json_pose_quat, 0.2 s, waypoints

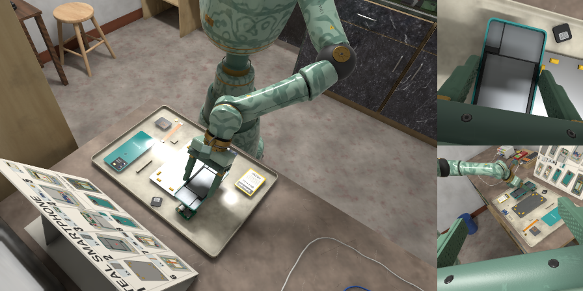R 405 -69 436, 3 95 -30, 99 -7 -10, 110. L 454 512 69, 47 21 -86, 39 -92 0, 73. Camera 662 890 748, -36 -53 -77, -86 50 6
{"right": {"position": [0.405, -0.069, 0.436], "rotation": [0.435, -0.609, -0.526, -0.404], "gripper": 0.110}, "left": {"position": [0.454, 0.512, 0.069], "rotation": [0.056, -0.943, -0.194, -0.263], "gripper": 0.073}}

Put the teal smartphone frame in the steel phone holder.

{"left": {"position": [0.458, 0.462, 0.066], "rotation": [0.054, -0.944, -0.191, -0.263], "gripper": 0.063}}
